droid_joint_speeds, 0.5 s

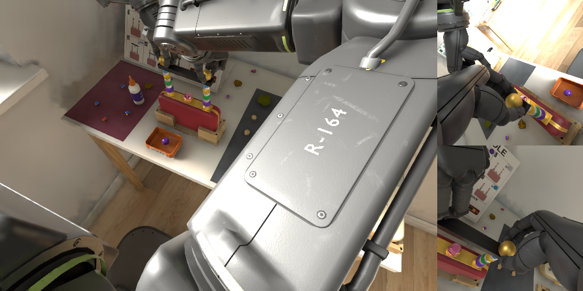R joints 107 20 -116 107 61 -71 104, 530 -31 254, 0 1 -100, 99 -15 -1, 16, tips 9 24 104, 20 53 105, 5 53 104, -8 34 48, -18 34 44. L joints 90 33 -96 77 127 -71 -75, 532 90 254, 0 0 -100, 35 94 0, 16, tips 17 -25 104, 20 -56 105, 5 -53 105, -8 -34 50, -18 -33 44. Torso joints 787. Base. Camera 149 -219 644, 47 17 -87, 41 -91 4

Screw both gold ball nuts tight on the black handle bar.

[0.03, -0.02, -0.03, -0.01, 0.02, 0.02, 0.01, 0.98, 0.003, -0.009, 0.004, 0.000, 0.007, 0.000, -0.001, 0.005, 0.002, 0.000, 0.002, -0.002, 0.000, 0.000, 0.000, 0.00, -0.01, 0.00, -0.01, 0.00, -0.01, -0.01, 0.98, -0.002, 0.005, 0.000, 0.000, -0.003, 0.001, 0.000, 0.000, 0.000, 0.000, -0.002, -0.002, -0.001, -0.002, -0.002, 0.000, 0.000, 0.000, 0.000]
